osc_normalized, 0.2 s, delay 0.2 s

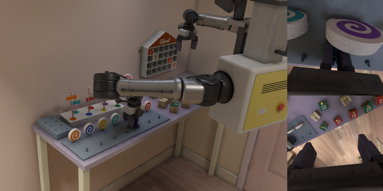R 544 -59 348, 0 0 -100, 0 -100 0, 94. L 400 336 24, 0 0 -100, 24 -97 0, 14. Base. Camera -728 986 764, 78 -48 -41, -50 -86 7

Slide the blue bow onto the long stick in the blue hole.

[0.000, 0.000, 0.000, 0.000, 0.000, 0.000, -1.00, 0.001, 0.001, 0.100, 0.000, 0.001, -0.006, 0.79, 0.000, 0.000, 0.000]
